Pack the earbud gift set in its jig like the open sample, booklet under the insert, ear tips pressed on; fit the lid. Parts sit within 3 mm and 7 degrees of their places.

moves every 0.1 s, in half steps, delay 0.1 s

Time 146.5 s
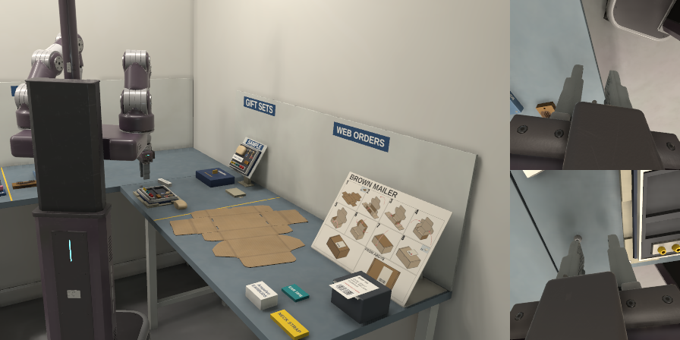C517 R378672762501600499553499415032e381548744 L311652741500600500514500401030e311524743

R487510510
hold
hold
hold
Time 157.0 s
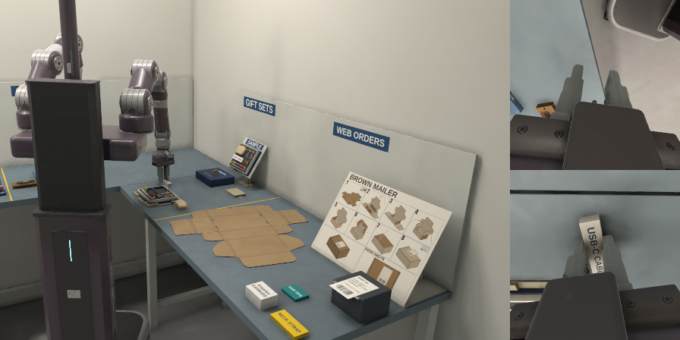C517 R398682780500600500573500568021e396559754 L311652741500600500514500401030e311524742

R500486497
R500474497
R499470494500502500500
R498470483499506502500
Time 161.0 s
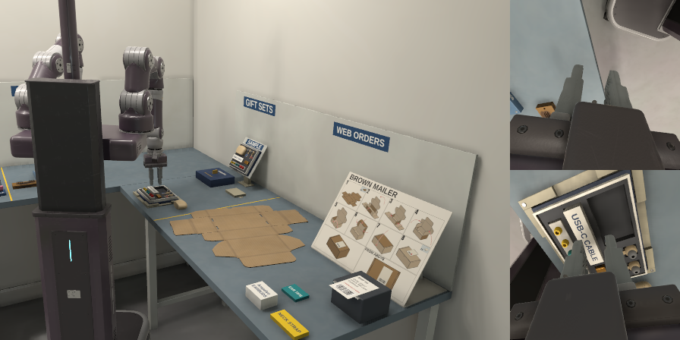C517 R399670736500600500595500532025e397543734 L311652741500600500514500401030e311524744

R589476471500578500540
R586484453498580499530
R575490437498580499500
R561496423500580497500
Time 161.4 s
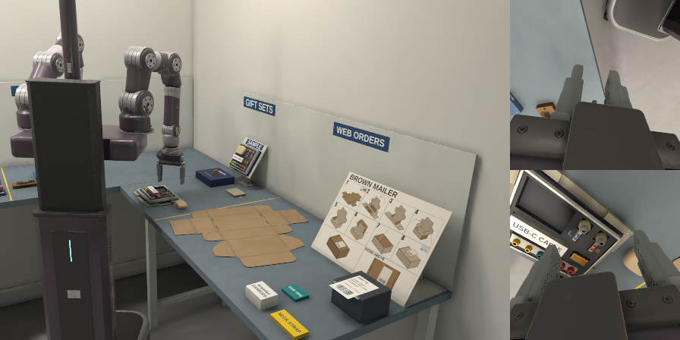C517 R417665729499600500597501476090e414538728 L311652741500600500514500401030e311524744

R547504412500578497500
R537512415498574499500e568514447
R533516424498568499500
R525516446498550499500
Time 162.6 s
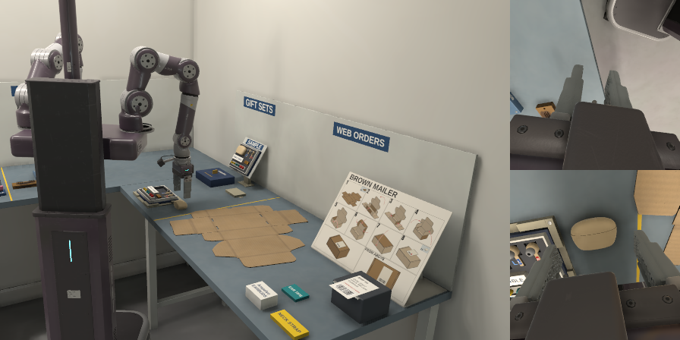C517 R431670706500600500553500415090e435542708 L311652741500600500514500401030e311524743

R494552501501502498500
R497546500
R498530499
R498514499
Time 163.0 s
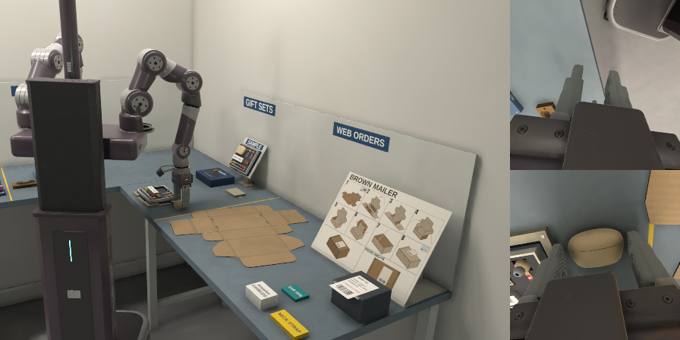C517 R430681706500600500552500415076e438553710 L311652741500600500514500401030e311524743

hold
hold
R500498497500500500485
hold
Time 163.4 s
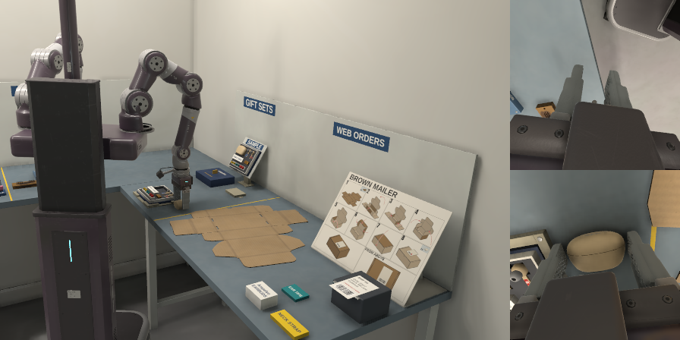C517 R430682706501600500552500415074e438555710 L311652741500600500514500401030e311524743

hold
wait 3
R498486499
R497476500
R495470506
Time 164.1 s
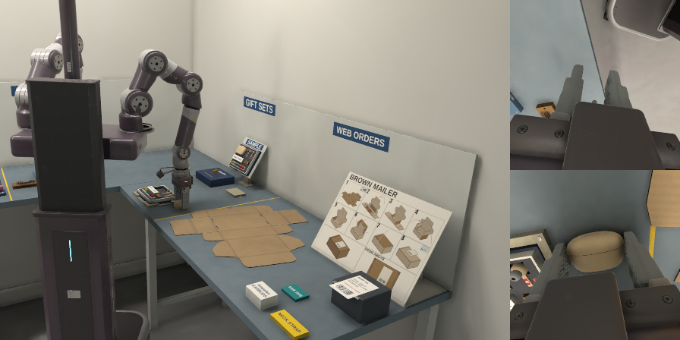C517 R430681706501600500552500415068e438554710 L311652741500600500514500401030e311524743

R495468519
R493460548
R489452575
R477452597500500500500
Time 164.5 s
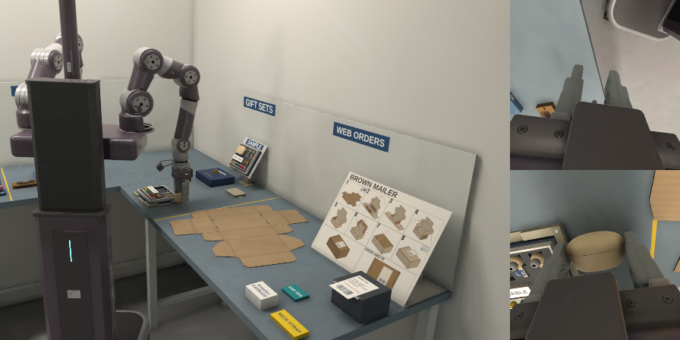C517 R430674711501600500552500415068e434547714 L311652741500600500514500401030e311524743

R461460604
R434474593
R413486577
R404506559
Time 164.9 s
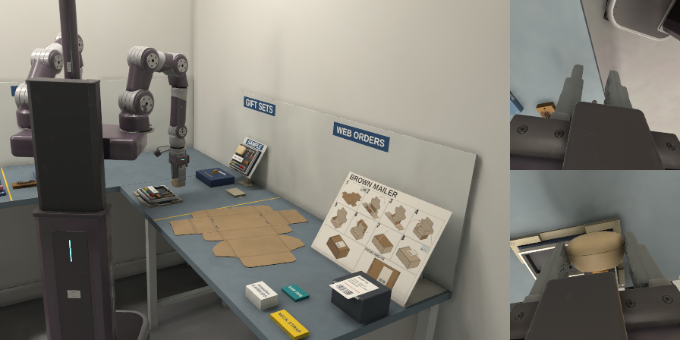C517 R421666732502600499552499415068e419539729 L311652741500600500514500401030e311524743

R410524546
R438528533
R467522522
R488512511
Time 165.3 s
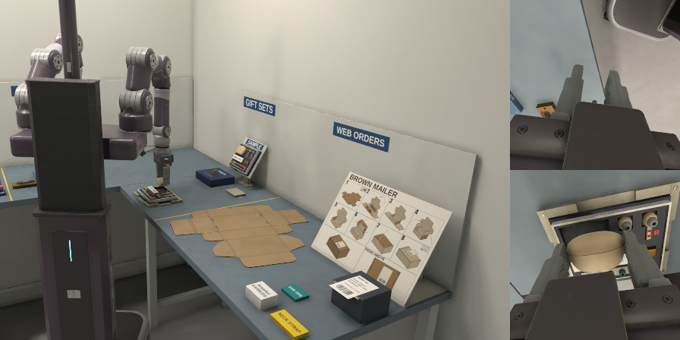C517 R404670742502600500552499415068e402543737 L311652741500600500514500401030e311524743

R498504503502502501500
hold
hold
R500510497499500502500
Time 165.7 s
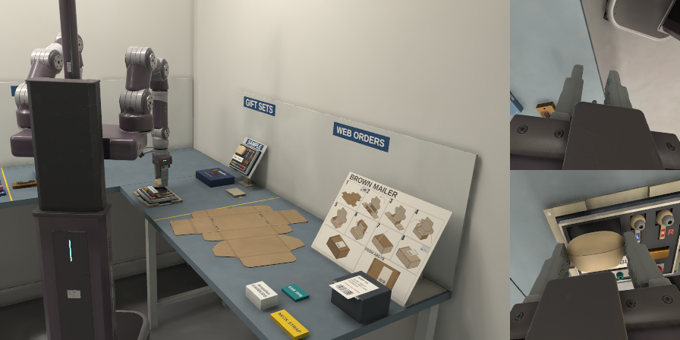C517 R403672743501600501551500414068e401545736 L311652741500600500514500401030e311524743

R500520497
R500524497
R500520497500498500500
R500514497
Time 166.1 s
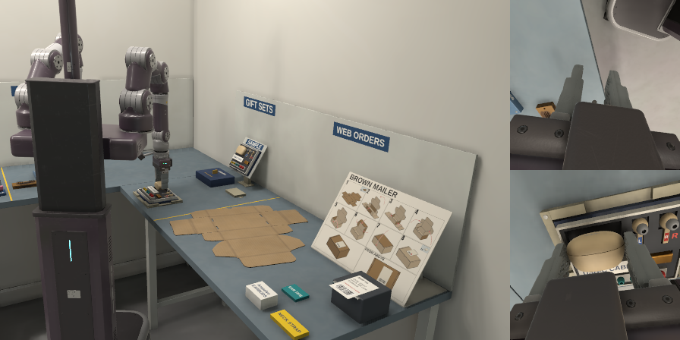C517 R403676743500600500551500414068e401549735 L311652741500600500514500401030e311524743

R500508500
R498504499
hold
hold
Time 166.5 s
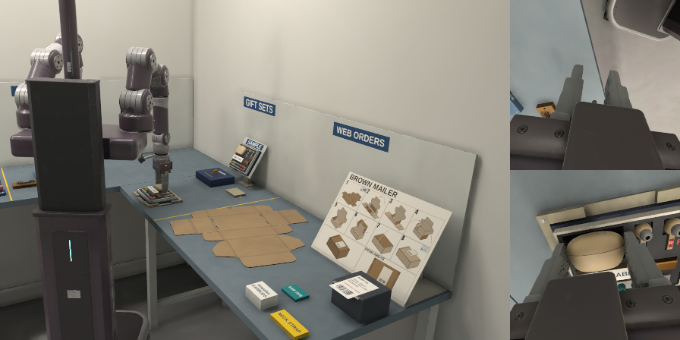C517 R403678743500600500552500415068e401552735 L311652741500600500514500401030e311524743

R500498497500500500510
R500498497500500500504
hold
hold
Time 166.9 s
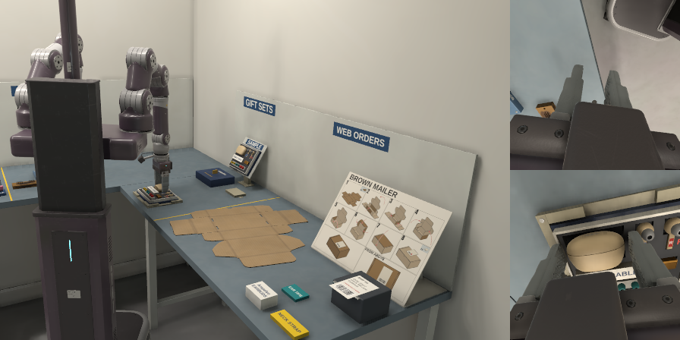C517 R403678743500600499552500415073e401551735 L311652741500600500514500401030e311524743

R500496500
R498486499
R498470496
R494436485
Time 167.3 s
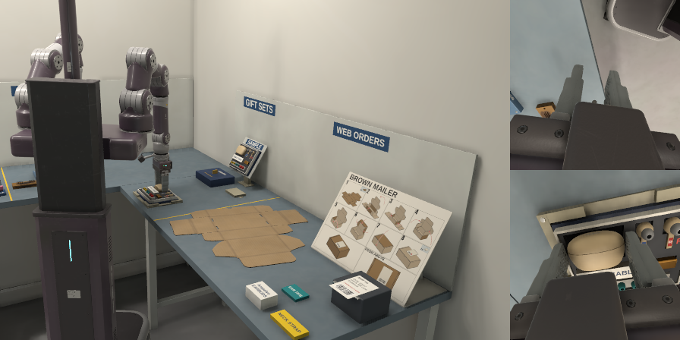C517 R403677743500600500552500415072e401550735 L311652741500600500514500401030e311524743

R487406472500500500518
R477406449
R471424434
R479456453
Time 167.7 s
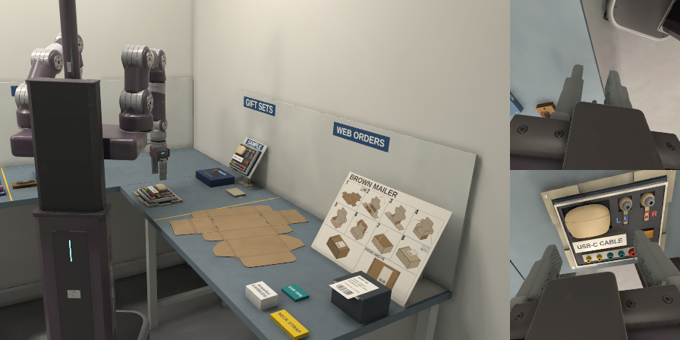C517 R400660738500600500552500415090e399534728 L311652741500600500514500401030e311524743

hold
hold
R500500500
R500498500500500500460
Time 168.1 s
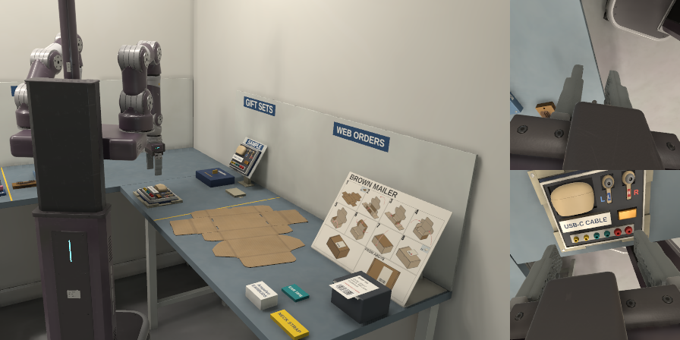C517 R397655732500600500552500415090e397528723 L311652741500600500514500401030e311524743

R508494506500500500460
R519490518500500500460
R539488544500500500480
R559488564
